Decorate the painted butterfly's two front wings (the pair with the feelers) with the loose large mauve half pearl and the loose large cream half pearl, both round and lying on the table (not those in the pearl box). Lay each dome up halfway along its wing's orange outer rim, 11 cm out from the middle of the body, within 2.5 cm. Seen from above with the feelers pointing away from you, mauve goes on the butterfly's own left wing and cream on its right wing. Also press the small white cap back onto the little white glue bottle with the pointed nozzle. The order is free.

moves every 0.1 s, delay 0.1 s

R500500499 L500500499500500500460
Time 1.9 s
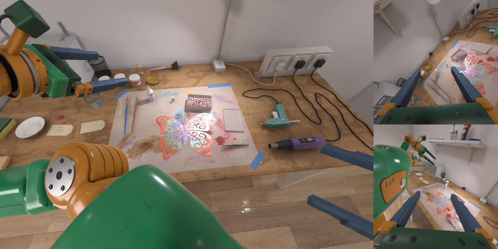C555 R550554267421522557557492582080e583580203 L456551327534551579574538444080e416563259

L503500505498499500460e497496508
L506501514496497499467e496487517
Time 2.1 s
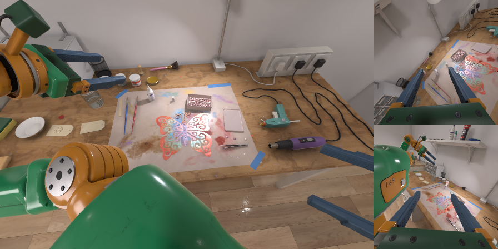C555 R550554267421522557557492582080e584580203 L456551328533552579574537444044e415563261

L515501524494496499500e495475528
L525502531493495499500e497467538
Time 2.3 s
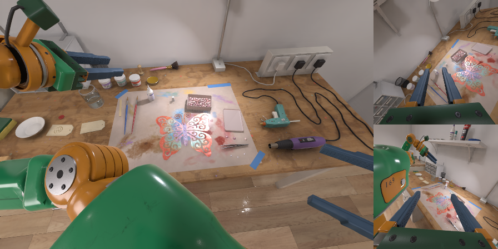C555 R550554267421522557557492582080e584580203 L459552333531555577576534445032e414558266

L536504534494495500500e503466550
L542506532495496499500e513473555
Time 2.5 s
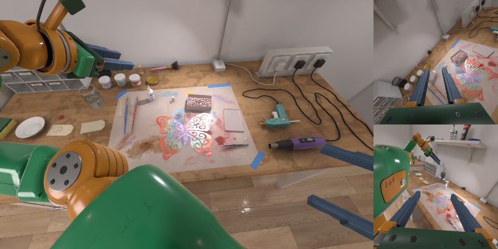C555 R550554267421522557557492582080e584580203 L466553340528560575578530446032e415550277

L546509526497497499500
L548512521497497499500
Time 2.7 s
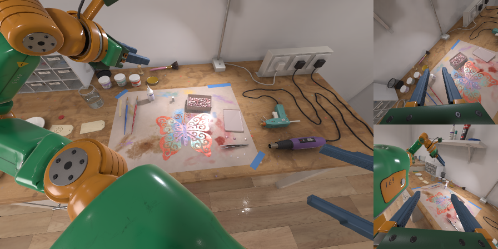C555 R550554267421522557557493582080e583580202 L475555346527563573580528447032e419546288

L550516516498498499500
L550519512498498498500
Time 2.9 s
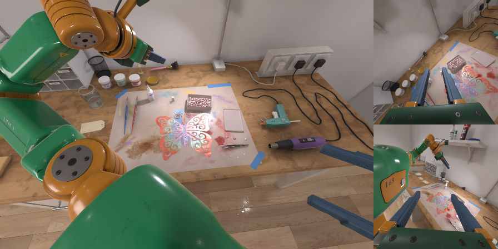C555 R550554266421522557557493582080e583580202 L488560351525565572581526448032e426545300

L549522506498498498500
L548525501497498498500e543507531
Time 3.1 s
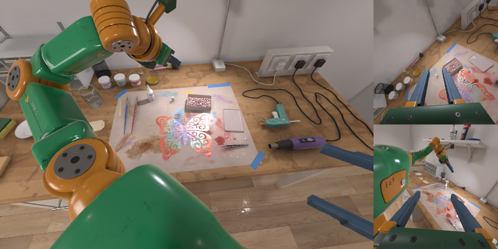C555 R550554266421522557557493582080e583580202 L495563352524566571582525449032e435547308

L548528497497498498500e544508526
L546530494497498498500e543509520
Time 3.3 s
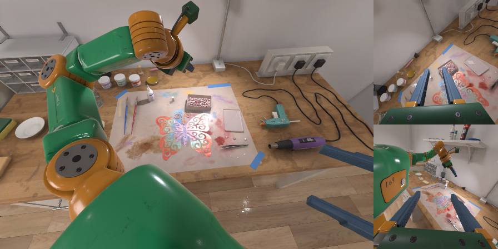C555 R550555266421522557557493582080e583581202 L505570352523568569583523450032e444549314

L544532490496498499500
L542533487495498499500
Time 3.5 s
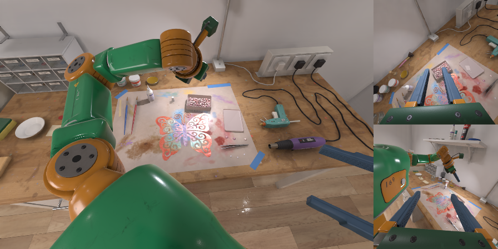C555 R550554266421522557557493582080e583580202 L515576350521570568584522451032e454550317

L541535484495497498500
L539537482494497498500
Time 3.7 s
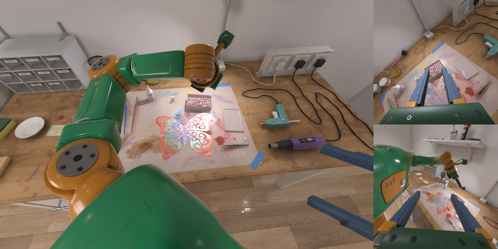C555 R550554266421522557557493582080e583580202 L523583347520573566586520453032e463554319

L538538480493497498500e538511499
L537538480492496498500e537509496
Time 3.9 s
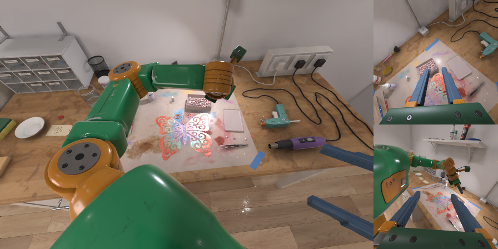C555 R550554266421522557557493582080e583580202 L533594342518576562588516455032e471556319

L536538480491495498500e538513492
L536539479490495498500e538516488
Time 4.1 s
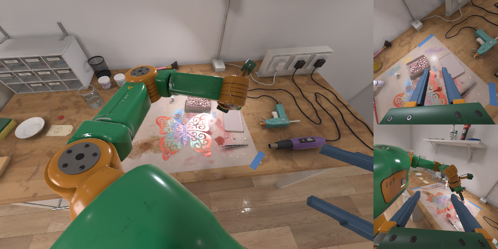C555 R550554266421522557557493582080e583580202 L541602338516580558590513458032e479559317

L536539479490494497500
L535538480489493497500
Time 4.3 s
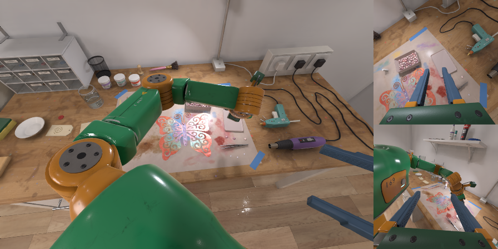C555 R550554266421522557557493582080e583580202 L546608335514583554591510461032e487562314

L533536481489494497500
L529532483490494497500
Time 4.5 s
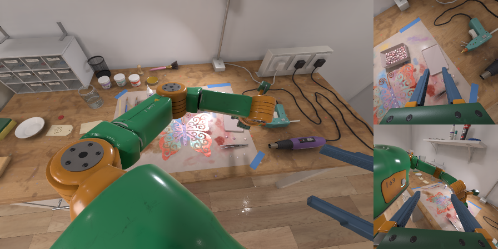C555 R550554266421522557557493582080e583580202 L553616331512587548593506465032e495565309

L523525486491495497500
L517519490493496498500
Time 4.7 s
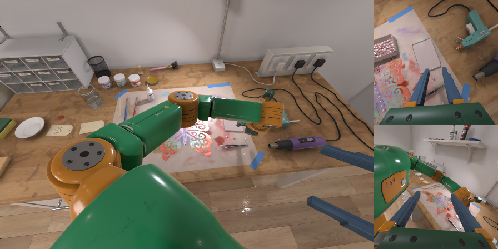C555 R550554266421522557557493582080e583580202 L558622328511590542595503469032e500566305

L510511494496498498500
L504504497
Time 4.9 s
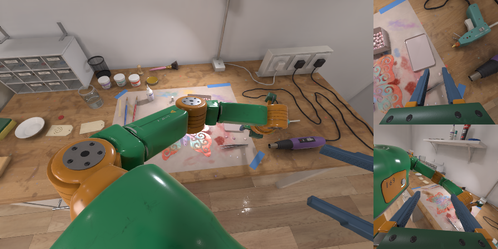C555 R550554266421522557557493582080e583580202 L561624327511591539596501471032e503567302

hold
hold
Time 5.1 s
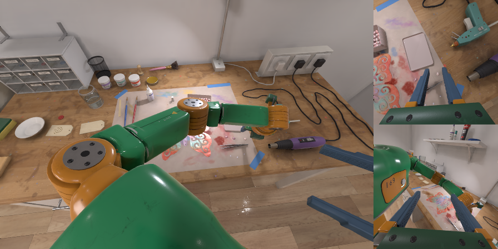C555 R550554266421522557557493582080e583580202 L562625326512591539596501471032e503567302

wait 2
L498500500
hold
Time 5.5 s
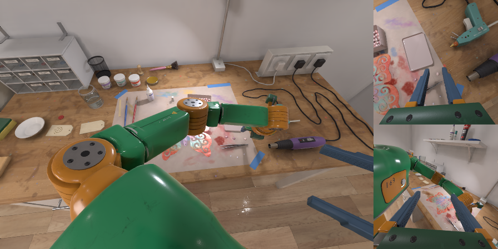C555 R550554266421522557557493582080e583580202 L561625327512591539596500470032e503567302

hold
L498499500500500500490
L498501499
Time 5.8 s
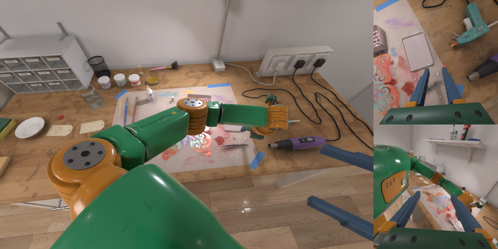C555 R550554266421522557557493582080e583580202 L561625327512591539596500470032e503567303

L499503498
L500504497499500500500
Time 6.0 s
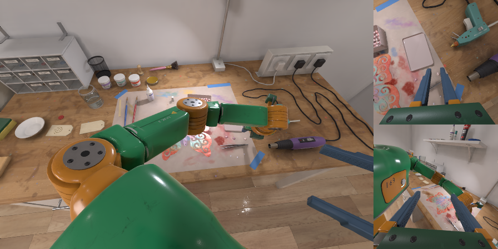C555 R550554266421522557557493582080e583580202 L561625326512591539596500470022e503567302

L501504497
L501505497
